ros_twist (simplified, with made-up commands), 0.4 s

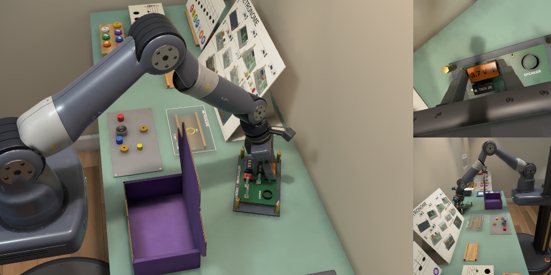R 672 88 44, 34 -12 -93, -33 -94 1, 55. Base. Camera 290 -728 1054, 16 68 -71, 98 -21 3

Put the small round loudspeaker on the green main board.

twist: {linear: {x: -0.043, y: 0.034, z: 0.069}, angular: {x: 0.00, y: 0.03, z: 0.35}}
gripper: {position: 0.055}
cmd_vel: {linear: {x: 0.000, y: 0.000}, angular: {z: 0.000}}
